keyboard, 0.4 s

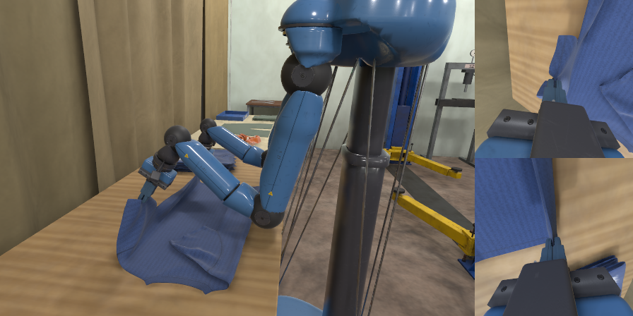R -170 469 1312, -21 98 4, -96 -21 17, 5. L -278 386 847, -51 86 9, 84 52 -15, 3. Base. Camera 535, 1 29 96, 100 -2 0

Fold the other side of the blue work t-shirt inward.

R> d22 r1 s5 j4 x1 L> d65 r2 s12 j3 x3
